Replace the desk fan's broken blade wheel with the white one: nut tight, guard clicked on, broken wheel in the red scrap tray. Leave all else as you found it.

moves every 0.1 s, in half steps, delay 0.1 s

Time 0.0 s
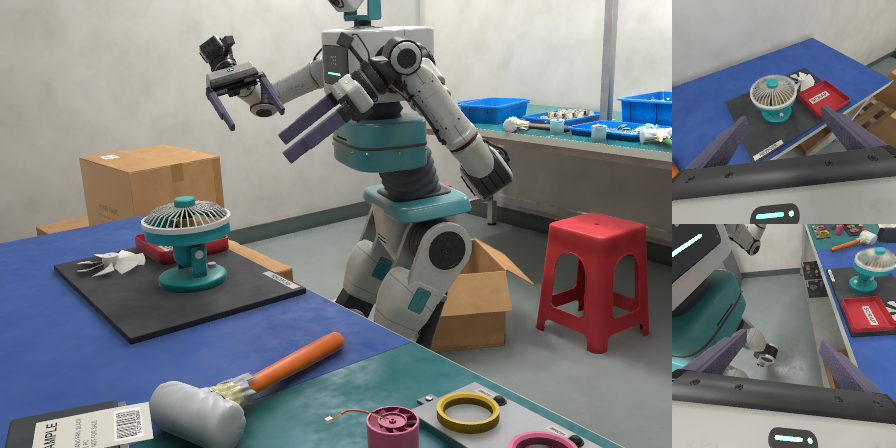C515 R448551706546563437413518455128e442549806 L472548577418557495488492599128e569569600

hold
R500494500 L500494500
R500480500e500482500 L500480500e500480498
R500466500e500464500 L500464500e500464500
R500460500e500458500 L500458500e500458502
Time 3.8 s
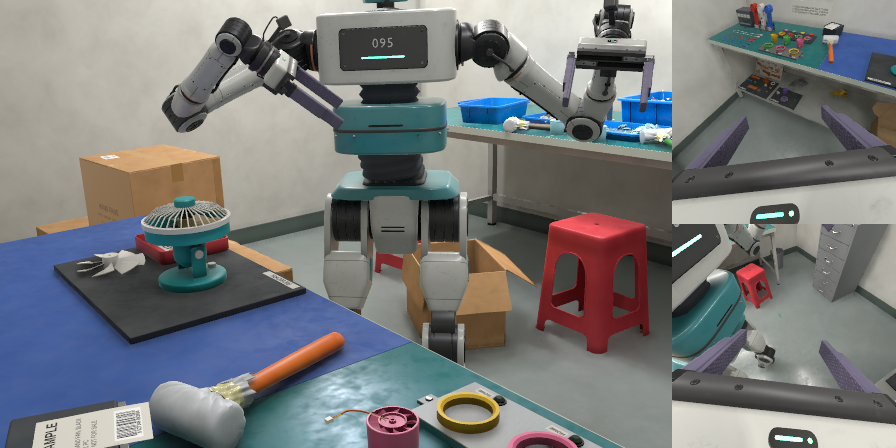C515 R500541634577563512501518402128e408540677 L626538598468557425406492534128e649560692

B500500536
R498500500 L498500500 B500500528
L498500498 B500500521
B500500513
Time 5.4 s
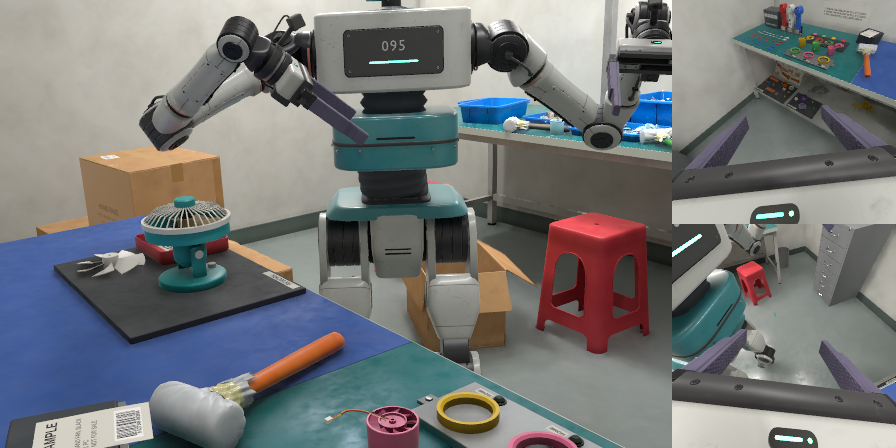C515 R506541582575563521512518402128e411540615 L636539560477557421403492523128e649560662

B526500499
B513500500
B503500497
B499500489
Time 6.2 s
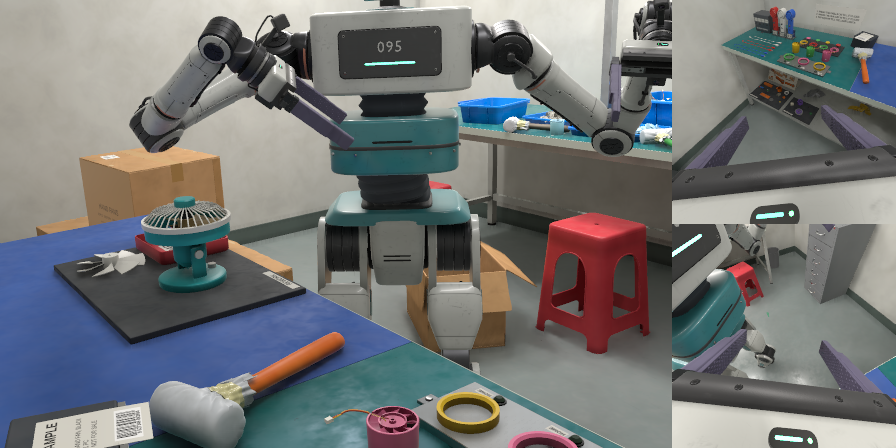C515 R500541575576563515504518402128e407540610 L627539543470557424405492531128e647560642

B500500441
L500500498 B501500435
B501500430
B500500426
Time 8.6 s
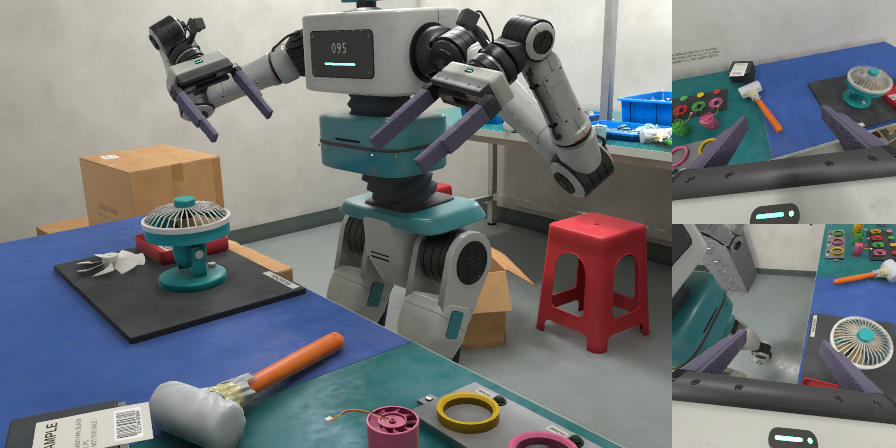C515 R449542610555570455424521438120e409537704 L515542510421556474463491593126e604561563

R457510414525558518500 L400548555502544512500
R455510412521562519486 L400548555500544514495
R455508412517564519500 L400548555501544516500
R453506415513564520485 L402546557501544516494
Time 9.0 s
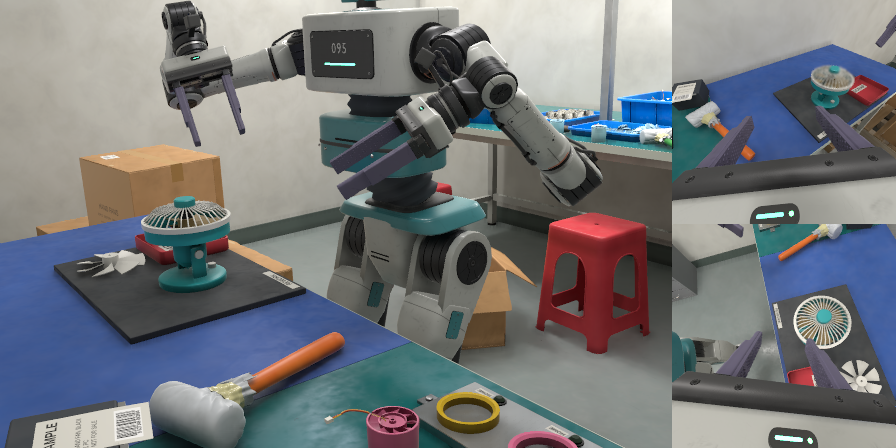C515 R440544591524584452403517481076e406528688 L493553522412548502496488599109e598564561

R453506415507564519500 L402546557499542518500e439528484
R456510416503562518497 L402546557499542520495e425534488
R462530427500548514500 L404546555500542522500e413534490
R470550440500532510500 L406546554500540522495e406532495
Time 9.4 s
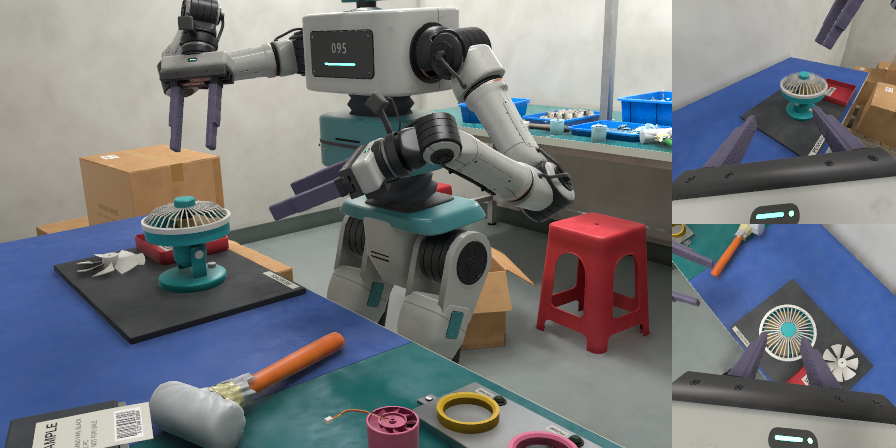C515 R430546573490588454404504527058e409519668 L471563534412536532530490595098e585570557

R477552459499518506500 L408550554500538522500
R486542474499510504500 L415554551502534522500
R494526487498504502500 L436562543501524516500
L457570532500514510500
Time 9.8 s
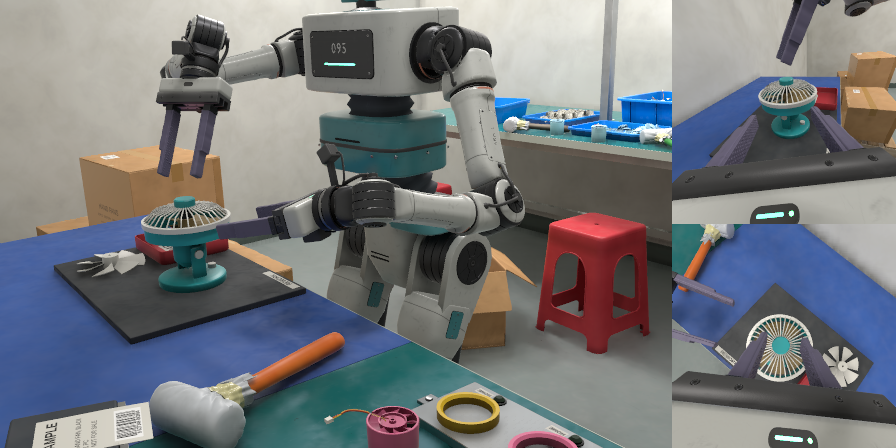C515 R426556564481588456408500540058e412521660 L452575546420521556556497583093e564575557

L473564521499508506500
L482550515499504504500
L493528507
L498508502
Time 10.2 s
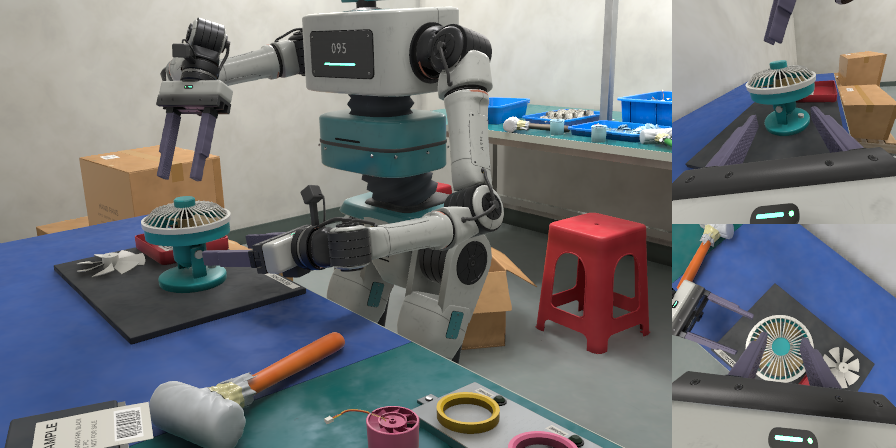C515 R426557564480587455408500540058e413522660 L446587550422517560561500579093e555578560

hold
hold
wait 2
L502500498
hold
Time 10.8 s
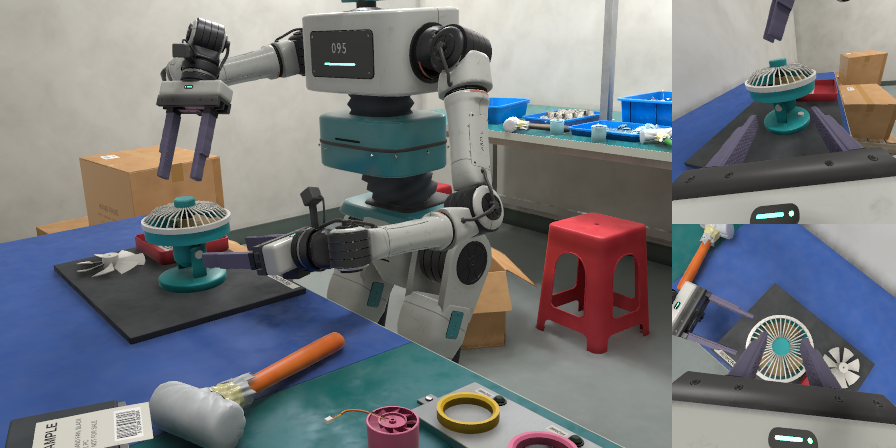C515 R426557564480587455408500539058e413522660 L446587550422517560561500579093e555578560

L500500498
hold
hold
hold
R500514500 L479506518
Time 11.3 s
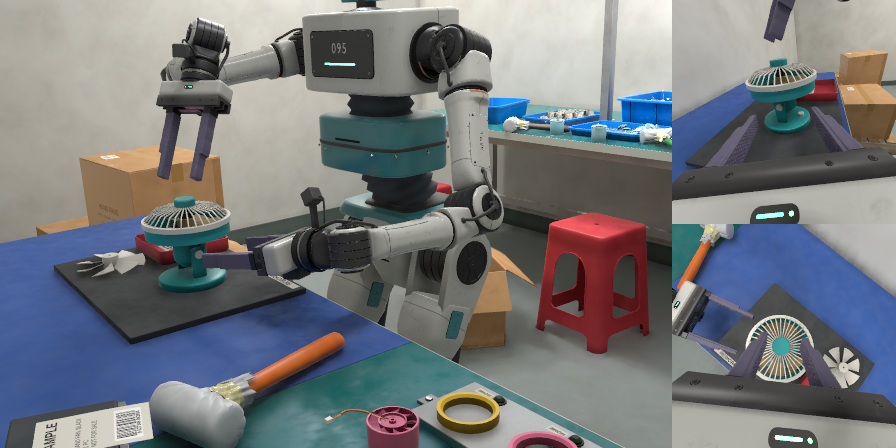C515 R426557564480587455408500539058e413522660 L446588550422518560561500579093e555578560

R502526500 L455514536
R502532500 L439516549e457510523
R502532500 L432516554e452508526
R502528500 L434516554502500500500e455506524
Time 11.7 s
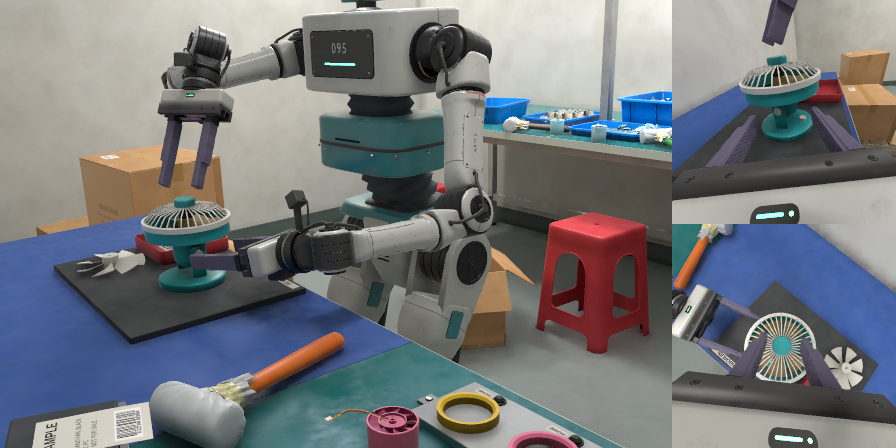C515 R426561564480587455408500539058e413524661 L438590557422517560561500579093e550579563

R500522500 L442514544e461504519
R500518500 L455510534e468502515
R500516500 L466508526
L482504513
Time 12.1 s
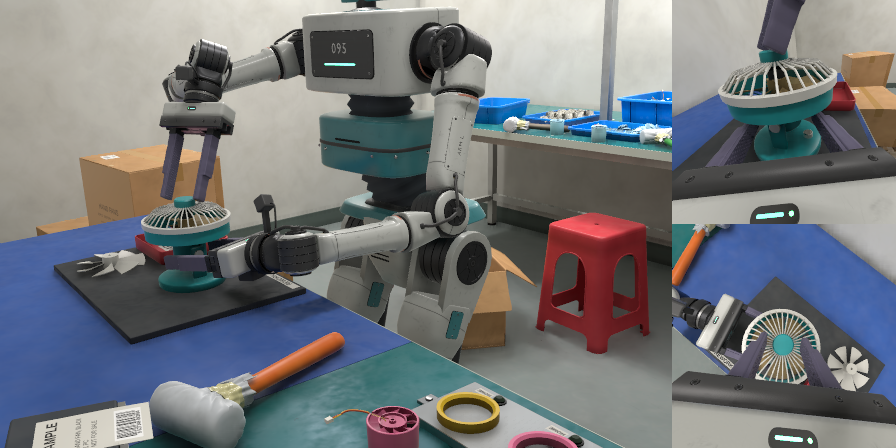C515 R426567564481587455408500539058e413527662 L425593567422517561561499579093e541580567

L495502505
hold
R500500500500500500460 L502500500500500500460
R500500500500500500460 L502500500500500500460
R500500500500500500460 L500500500500500500460
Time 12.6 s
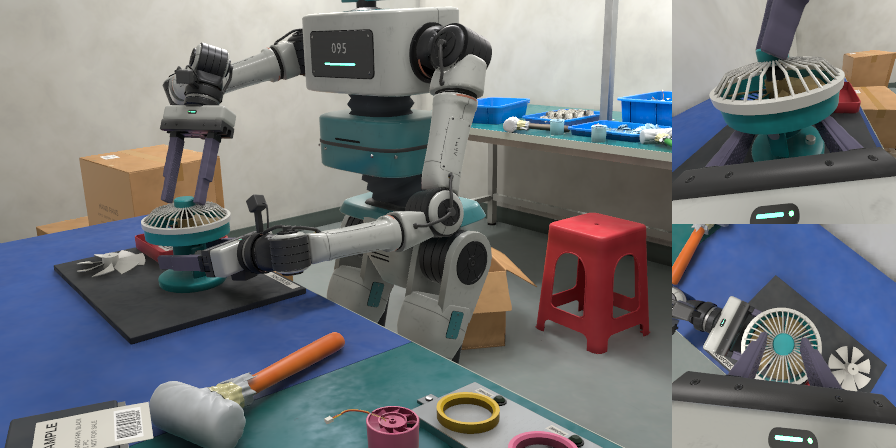C515 R426568564480587455408500539058e413528662 L423593569422517560561499579093e539580568

L500500500
R500500500500500500460 L500500500500500500460
R500502500500500500490 L500500500500500500460
R500502500500500500490 L500500500500500500490
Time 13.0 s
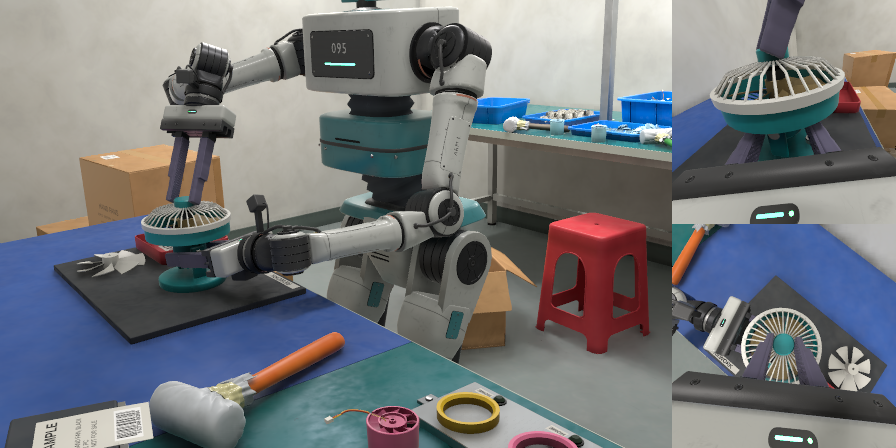C515 R426568564481587455408500539036e413528662 L423593569422517560561499579059e539580568

R500502500500500500490 L500500500500500500490
L500500500500500500490
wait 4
R500496500 L500508500
R500492500 L500516500
R500482500 L500522500
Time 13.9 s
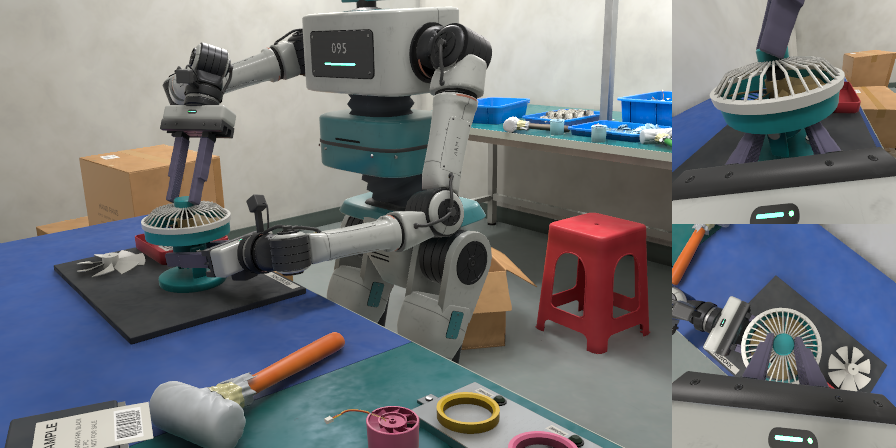C515 R426568564481587455408500539036e413528662 L423593569422517560561500579059e539580568

R500472500 L500526500
R500460500 L502528500
R500468500
R497472496 L502524500
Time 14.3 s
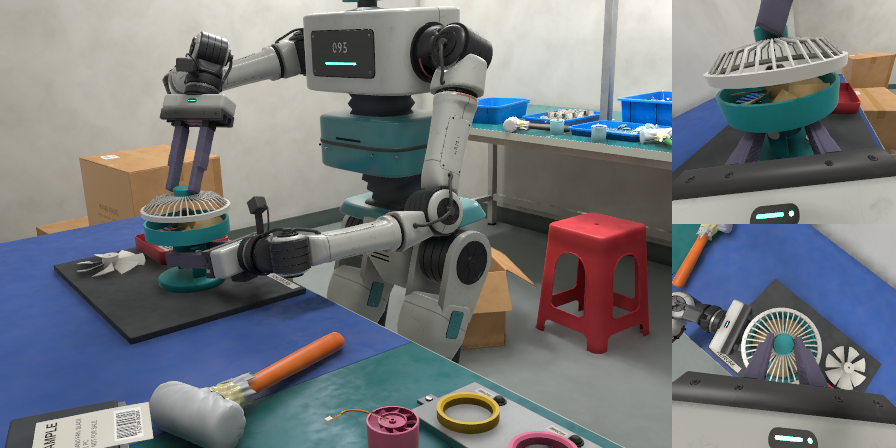C515 R426562565480587455408500539036e413525662 L423593569422515561561500579059e538579568

R497470496 L500518500
R498474498 L500512500
R498482498 L500506500
R498490498 L500504500
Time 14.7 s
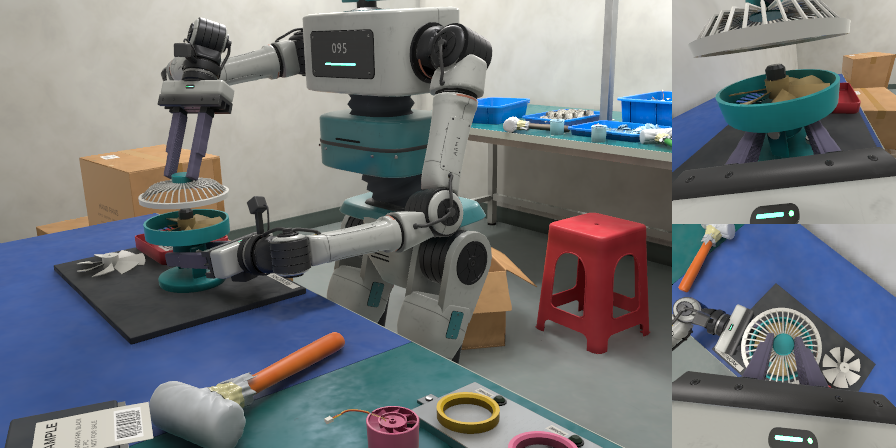C515 R426556564481587455408500539036e413522660 L423593569422515561561500579059e539580568

hold
hold
hold
R488498524500506500500
R474496551502512500500
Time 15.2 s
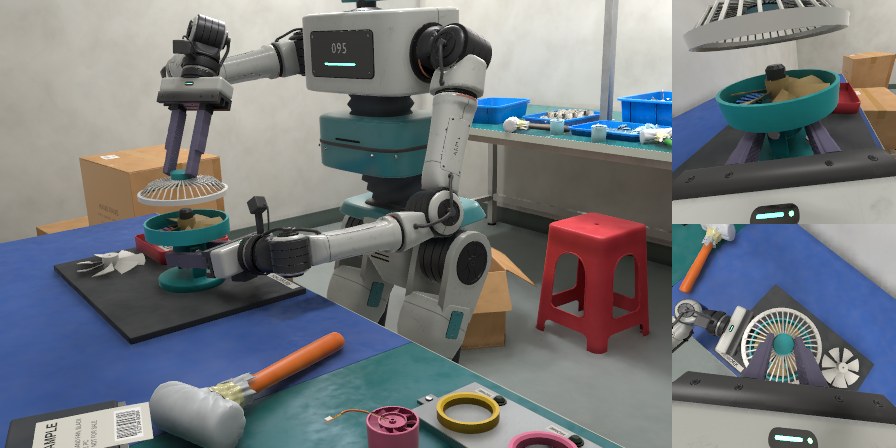C515 R426555564481587455408500539036e413521660 L423593569422516561561500579059e539580568

R462496573502516498500
R456498588502518498500
R451500595502520500500
R451504595504520499500
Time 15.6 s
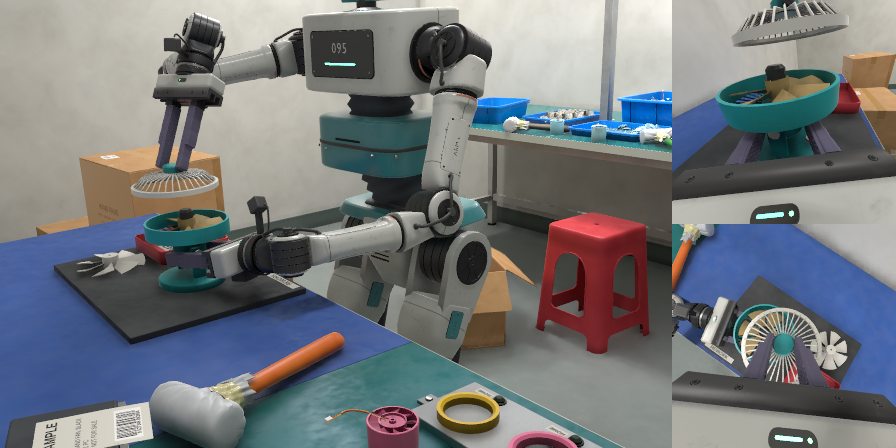C515 R419554579476587458413500550036e408522673 L423593569422516560561500579059e539580568

R453508595504520497500
R453514595502522498500
R453522593500522500500
R452528591502522502500
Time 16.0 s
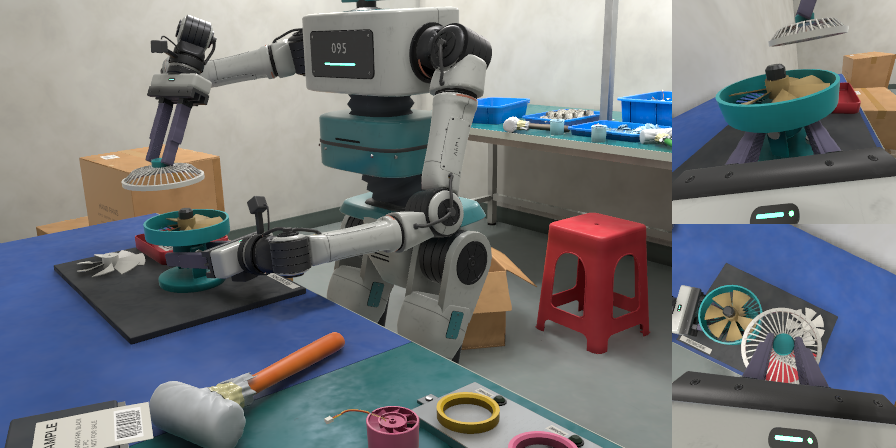C515 R408556601471588463422501563036e405523692 L423593569422516560561500579059e539580568

R454536589502520502500
R456544586500520500500
R457548584500520500500
R457548584500522502500
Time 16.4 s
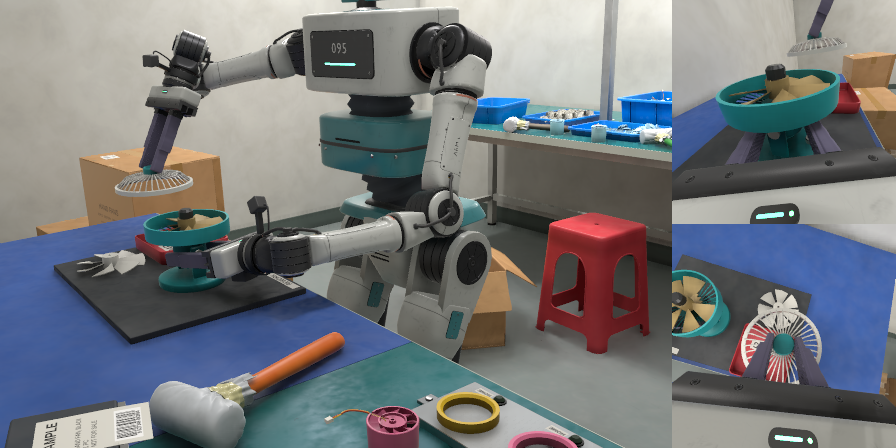C515 R398564621465588468433500574036e408526713 L423593569422516560561500579059e539580568

R457548584500522502500
R457548584500520500500
R457548584500520500500
R461550582498520502500
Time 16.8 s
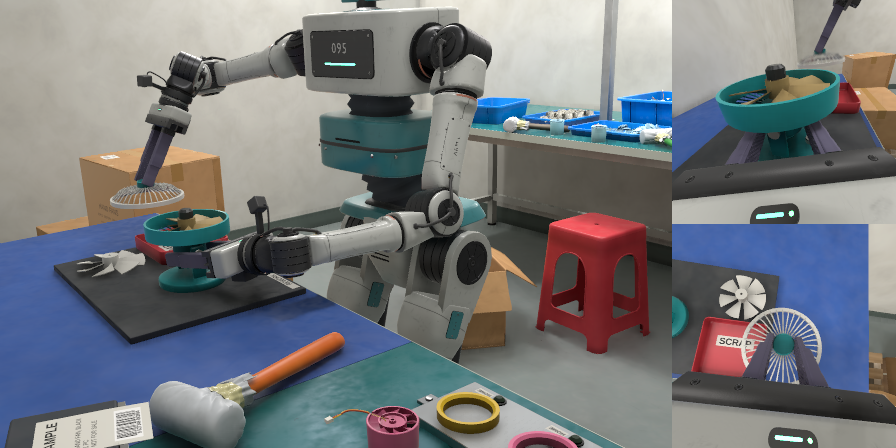C515 R388575639459588474446500584036e415525731 L423593569422516560561500579059e539580568

R466558566498520502500
R476568551498520502500
R487570529500518502500
R494564511500514502500
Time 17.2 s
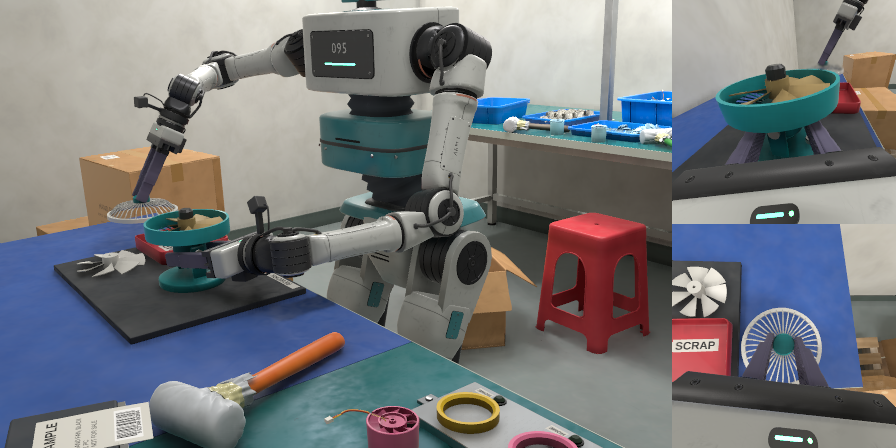C515 R381586653455587479458500591036e422522742 L423593569422516560561500579059e539580568

R498548500
R500530498498502500520
R502514500
R502504500500500500500
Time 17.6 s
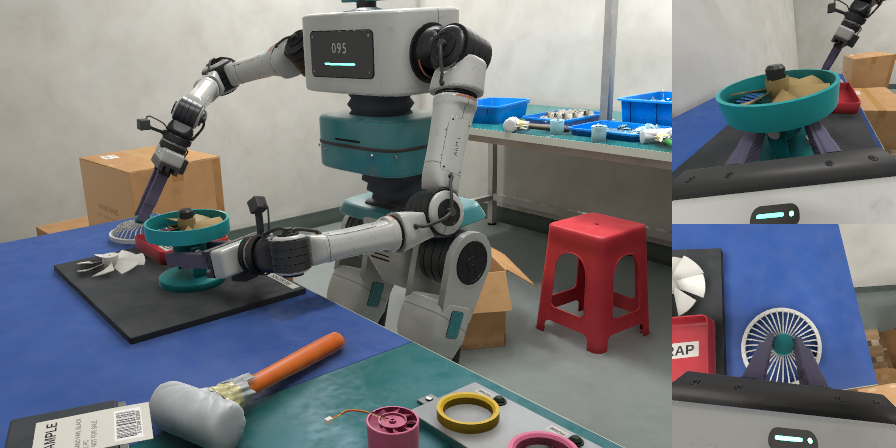C515 R380599656453586482466501594036e422526741 L423593569422516560561500579059e539580568

hold
hold
hold
hold
R500472498497510494500
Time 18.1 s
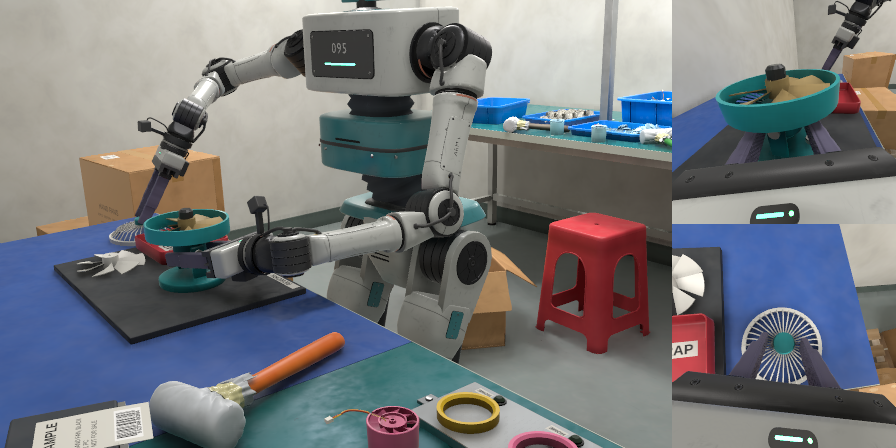C515 R380599656453586482466501594056e422526741 L423593569422516560561500579059e539580568

R505444491494520489496
R517434469491528485500
R529438444491532483495e463516437
R537448427493534483500e454526408
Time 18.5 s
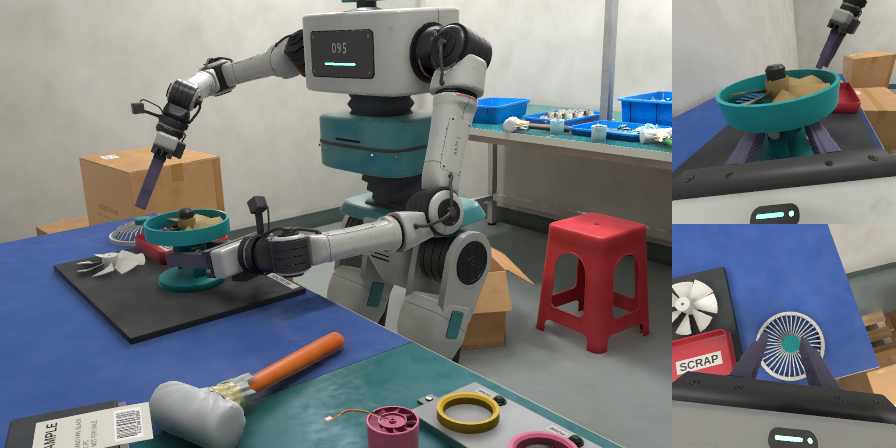C515 R383588651458589485482508598056e419526738 L423593569422516560561500579059e539580568

R543460418495534485500e455532390
R544466414495534485500e462528383
R542466412493534485496e470514383
R542464414493534485500e475488389
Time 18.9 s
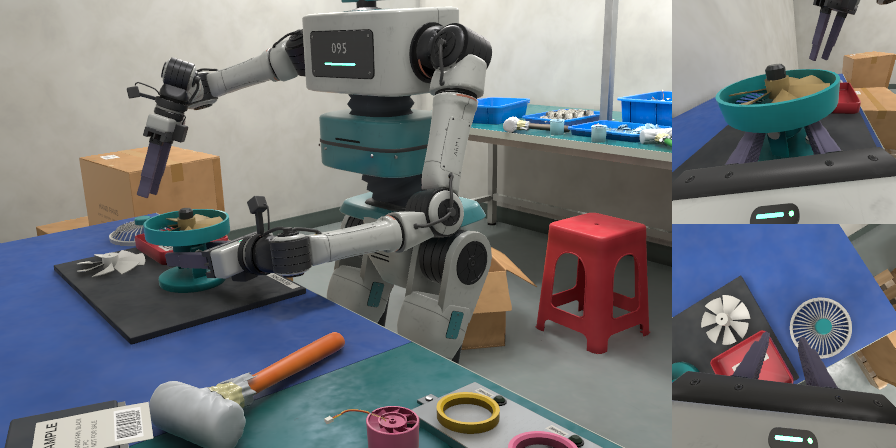C515 R392578633466594491510513599047e410532715 L423593569422516560561500579059e539580568

R544464414493534485500e479460398
R544464414493534485500e486446401
R544466414493534485496e493438408
R544468412493534485500e501436411
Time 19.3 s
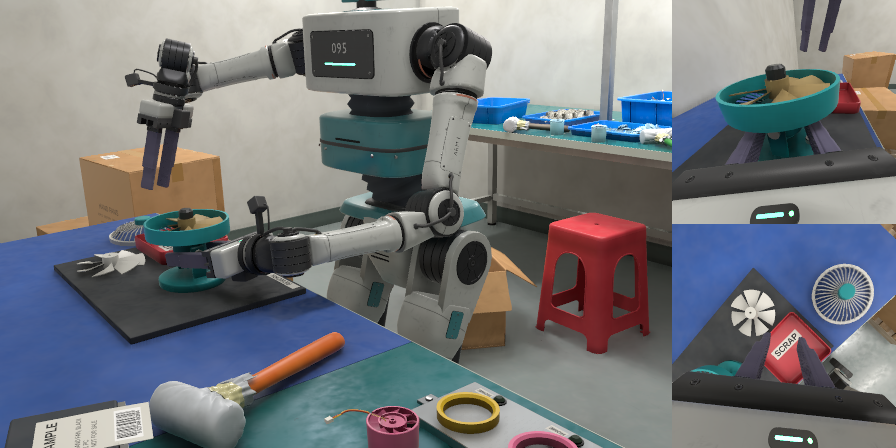C515 R402570613475597494537515592043e405525691 L423593569422516560561500579059e539580568

R544470412493534485500e510442413
R546476409495534485500e520462412
R545482407496536487500e529478406
R545488407498536486500
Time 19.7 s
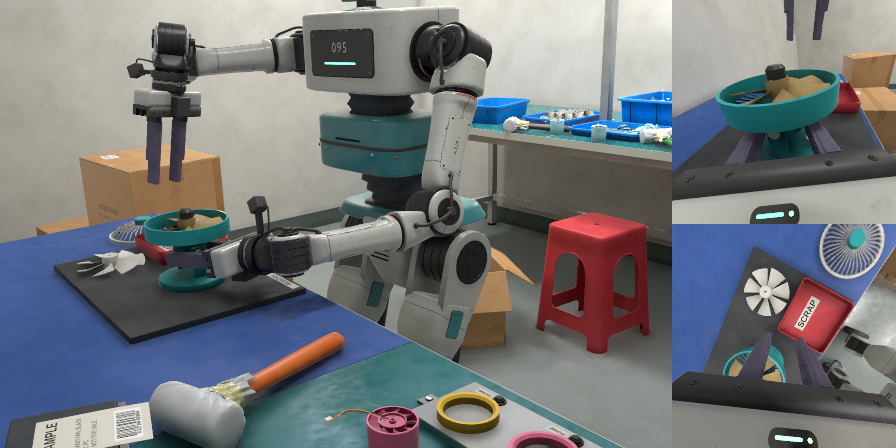C515 R413564593486599497561512578043e408513671 L423593569422516560561500579059e539579568

R547494407500534486497
R547498407500534488500
R542502414498534490500
R530516438499530492500
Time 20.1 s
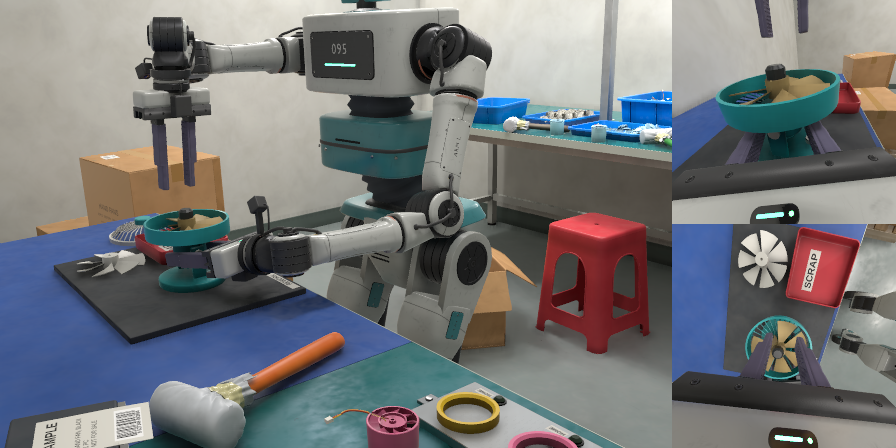C515 R423563573495600500581504559040e419510649 L423593569422516560561500579059e539580568

R516528465499522492500
R506522485499512496500
R499508496
hold
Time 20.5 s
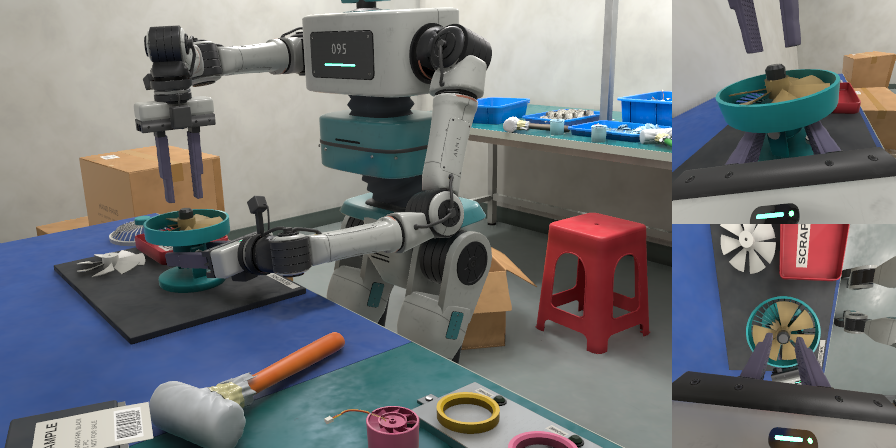C515 R427567566500600501589500547040e426511640 L423593569422516560561500579059e539580568

hold
hold
R500514498
R500530498
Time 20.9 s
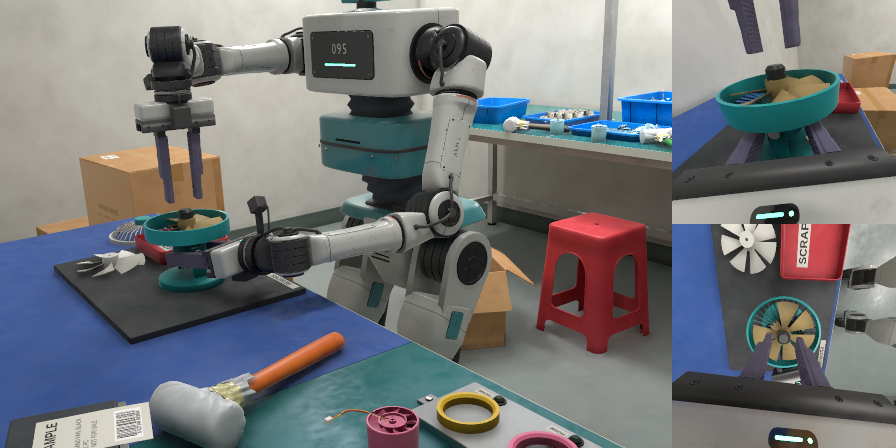C515 R427567566500600500588500547040e426512640 L423593569422516560561500579059e539580568

R500534498
R500530500
R500518500
hold
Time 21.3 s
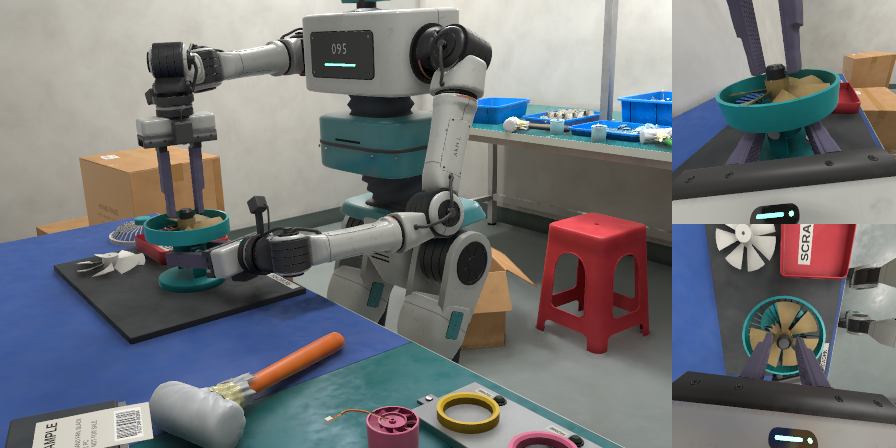C515 R427574566500600500588500547040e426515640 L423593569422516560561500579059e539580568

hold
R500500498500500498460
hold
R500500500500500500500
hold
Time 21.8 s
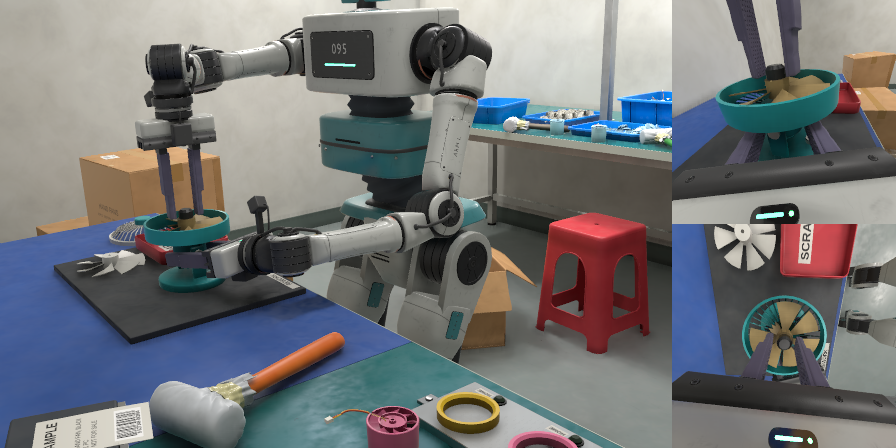C515 R427574566500600500588499547027e426515640 L423593569422516560561500579059e539580568

hold
hold
R500500500500454500500
R498500500500408500500
R500500500500390500500
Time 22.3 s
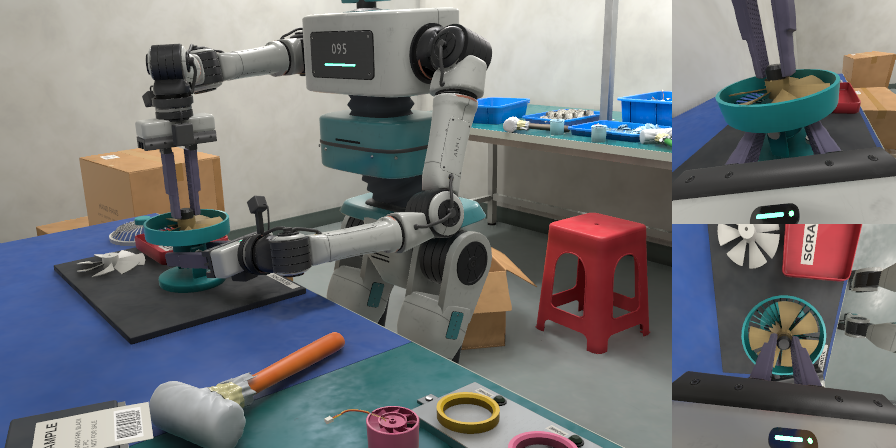C515 R427574566500600500581499558025e426515640 L423593569422516560561500579059e539580568

R500500500500390500500
R500500500500390500500
R498500500500390500500
R498500500500392498500
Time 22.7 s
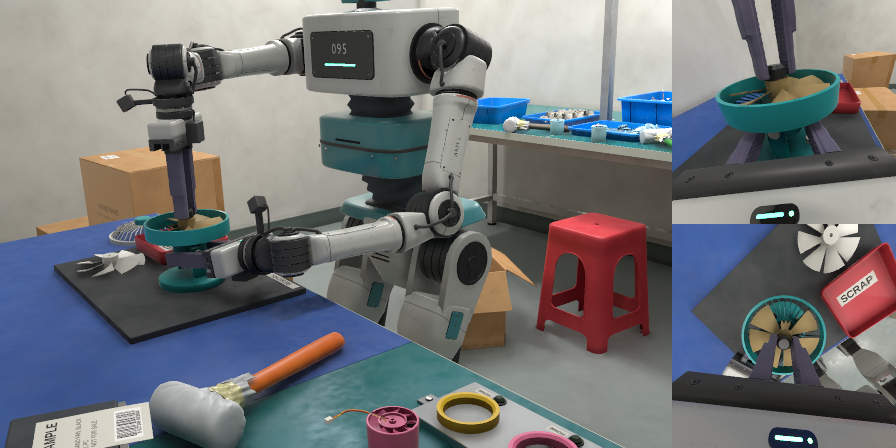C515 R427574566500600500511500599025e426514640 L423593569422516560561500579059e539580568

R498500500500392498500
R500500500500390500500
R500500500500390500500
R500500500500390498500
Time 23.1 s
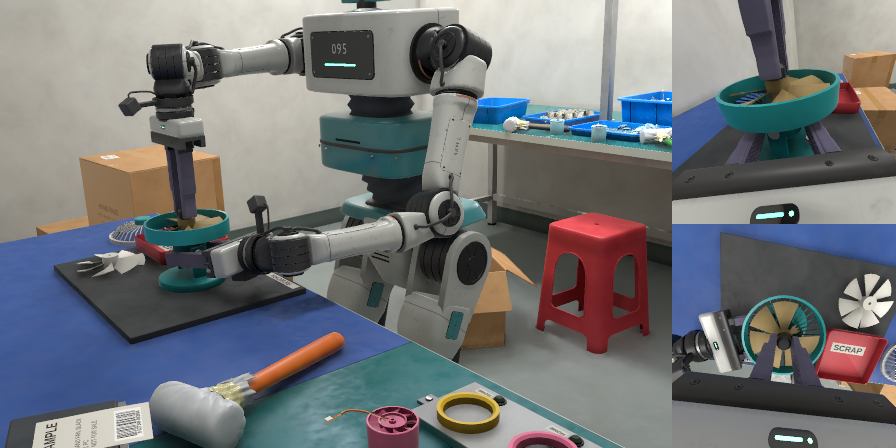C515 R427574566500600500434500575025e426513640 L423593569422516560561500579059e539580568

R500500500500392498500
R500500500500392498500
R500500500500390500500
R500500500502390498500
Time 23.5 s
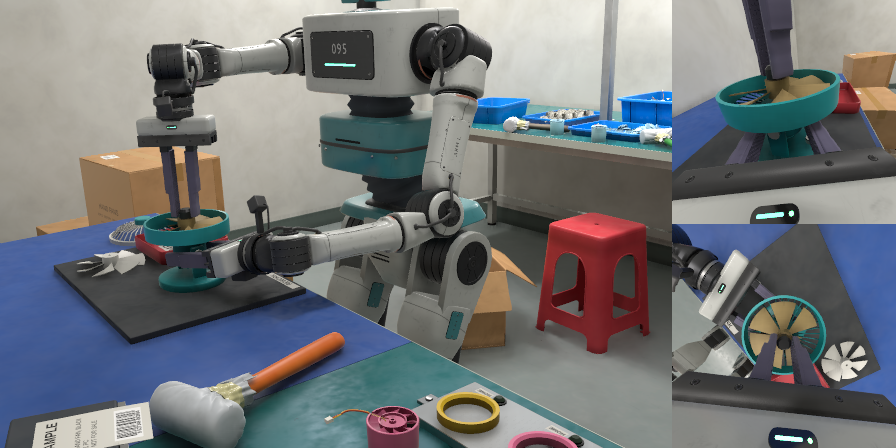C515 R427574566500600500401500512025e425512641 L423593569422516560561500579059e539580568

R498500500502390498500
R500500500500390498500
R500500500502392500500
R500500500502392500500
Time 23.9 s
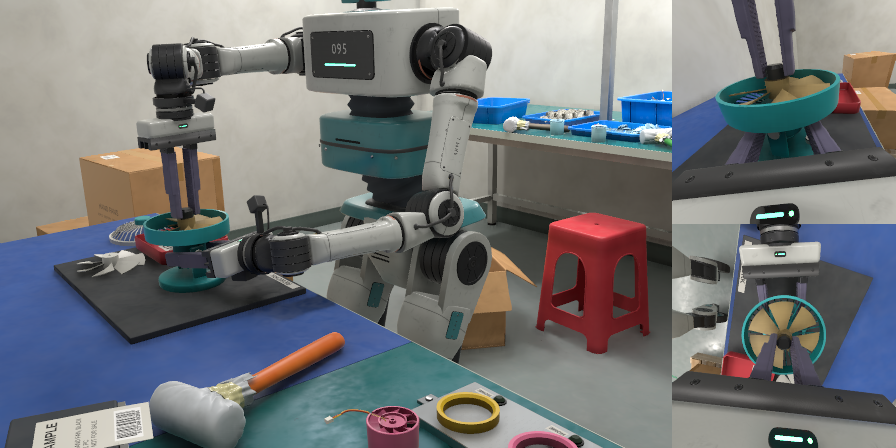C515 R427574566500600500433500426025e425512641 L423593569422516560561499579059e539580568

R498500500502390500500
R498500500502390500500
R498500500502392500500
R498500500502392500500
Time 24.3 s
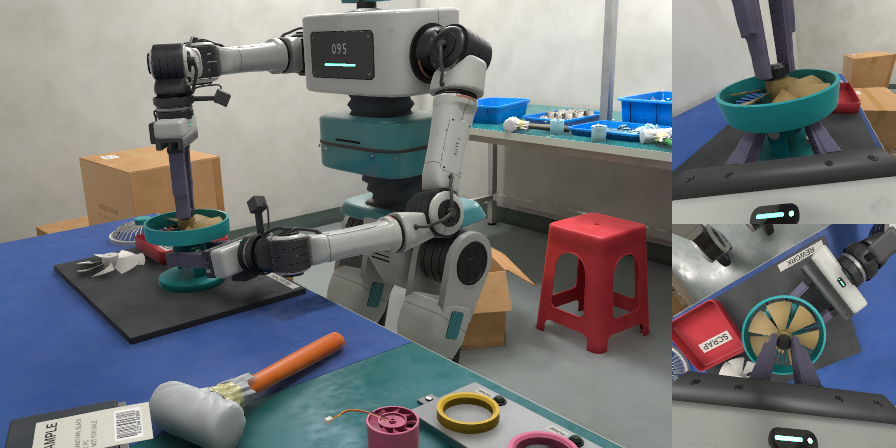C515 R427574566500600499509499400025e425511641 L423593569422516560561499579059e539580568

R498500500502390500500
R498500500502390500500
R500500500502398502500
R500500500500438502500
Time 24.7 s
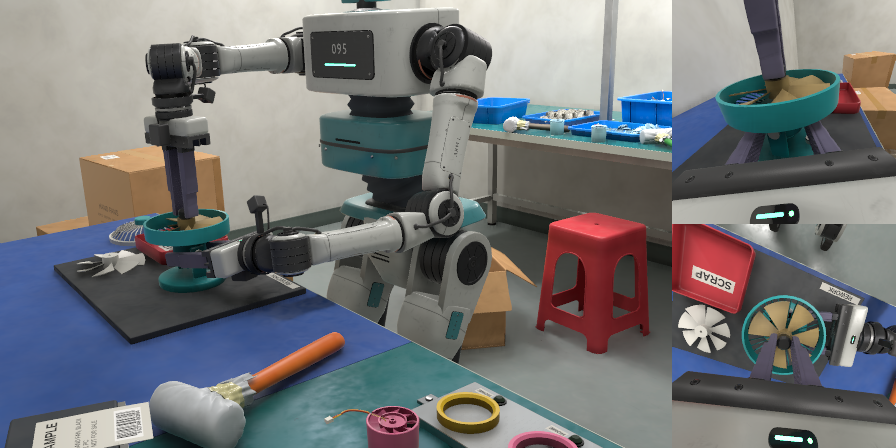C515 R427574566501600500580499440025e425511641 L423593569422516560561499579059e539580568

R498500500500478502500
hold
hold
R498500500500500500510
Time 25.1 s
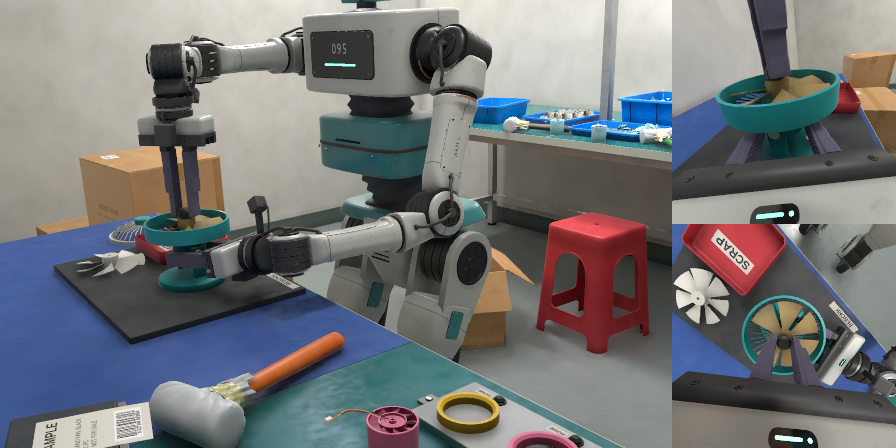C515 R427574566500600500594500465025e425511641 L423593569422516560561500579059e539580568

R498500500500500500508
hold
hold
R500500500500508502500
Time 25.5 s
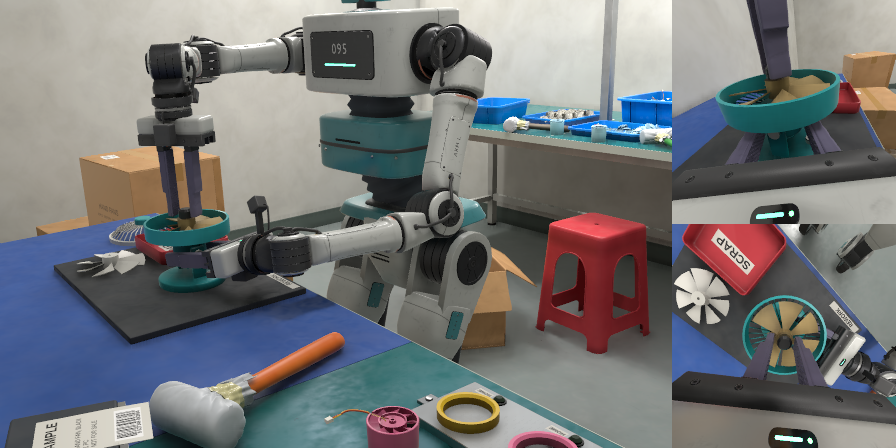C515 R427574566501600500594499465035e425511641 L423593569422516560561500579059e539580568

R502500500500546502500
R502500500500588500500
R500500500500606500500
R500502500500608500500
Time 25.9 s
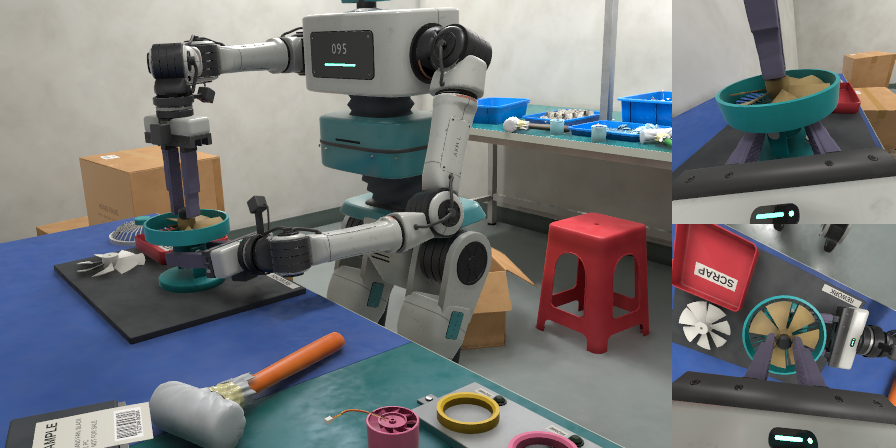C515 R427574566500600500569500427033e425511641 L423593569422516560561500579059e539580568

R500502498500608500500
R500500498500610500500
R500500500500610500500e500510500 Le502498498
R500500500500608500500
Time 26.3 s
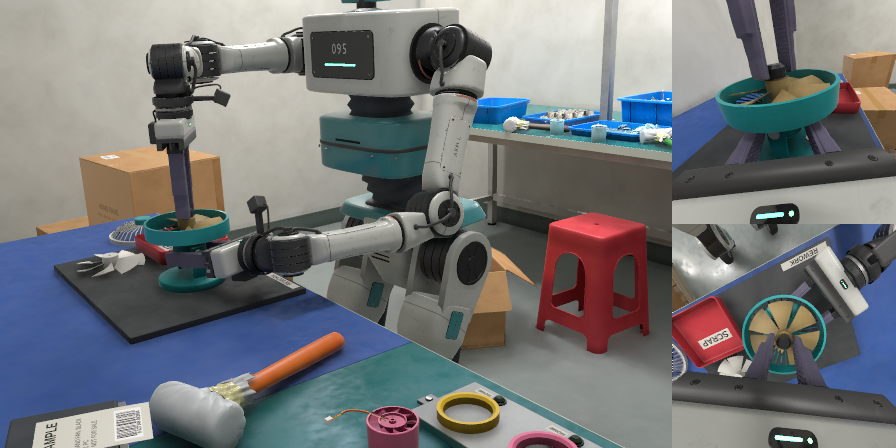C515 R427574566500600501492500400033e426511640 L423593569422516560561500579059e539580568

R500500500500608500500
R500500500498610500500
R500500500498610500500
R500500500500608500500
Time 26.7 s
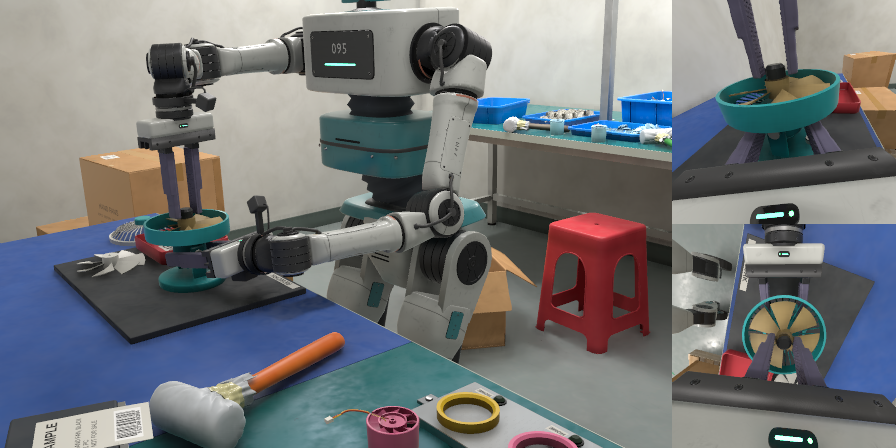C515 R427574566500600500421500439033e425512640 L423593569422516560561500579059e539580568

R500500500502608500500
R500502500500610500500
R498502500500610502500
R498500500500608502500
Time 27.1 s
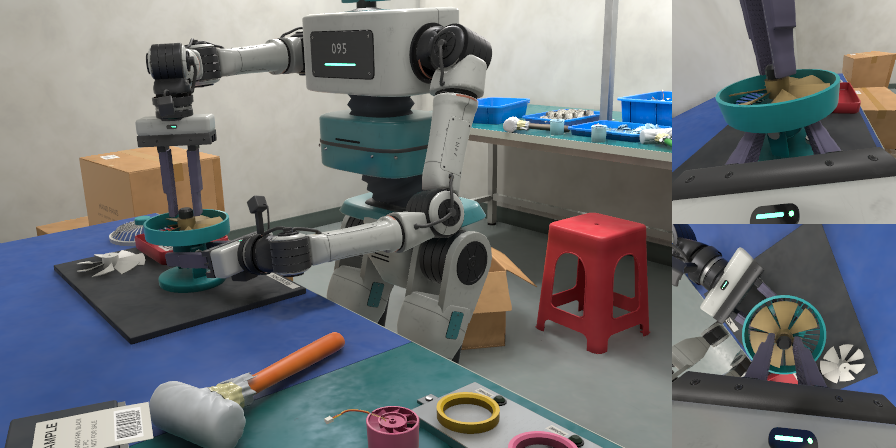C515 R427574566500600500402500518033e425513640 L423593569422516560561500579059e539580568

R500500498500608500500
R500500500500608500500
R500500500500610500500
R500500500500610500500
